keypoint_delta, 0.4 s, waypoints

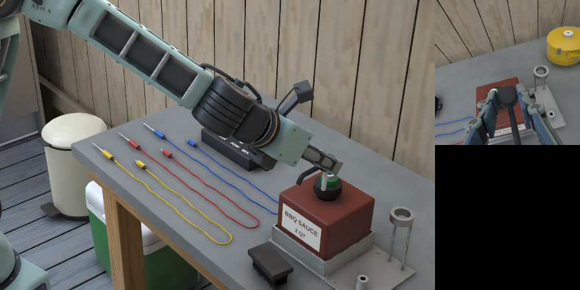R 176 629 959, 61 63 48, 62 0 -78, 30. Base. Camera 879, 0 53 85, 100 0 0

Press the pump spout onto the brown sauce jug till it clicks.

R474498526502503492491504508
